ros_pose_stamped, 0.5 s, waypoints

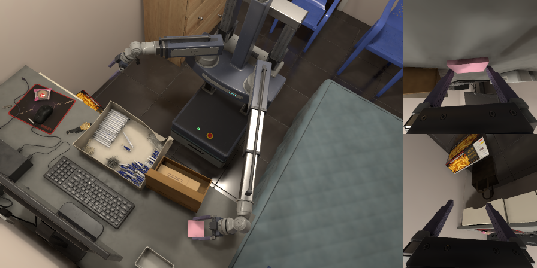R 437 -585 734, 44 -47 -77, 73 68 0, 80. L 919 313 767, 40 -67 -63, 86 51 0, 80. Camera 1231 308 2252, -45 -14 -88, -53 84 13
right_pose: {position: {x: 0.4367, y: -0.5851, z: 0.7340}, orientation: {x: 0.375, y: 0.862, z: -0.136, w: 0.314}}
right_gripper: {position: 0.0800}
left_pose: {position: {x: 0.9194, y: 0.3134, z: 0.7669}, orientation: {x: 0.447, y: 0.784, z: -0.214, w: 0.375}}
left_gripper: {position: 0.0796}

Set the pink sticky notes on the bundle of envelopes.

right_pose: {position: {x: 0.4367, y: -0.5851, z: 0.7341}, orientation: {x: 0.375, y: 0.862, z: -0.136, w: 0.313}}
left_pose: {position: {x: 0.9191, y: 0.3137, z: 0.7655}, orientation: {x: 0.447, y: 0.786, z: -0.212, w: 0.372}}
left_gripper: {position: 0.0396}
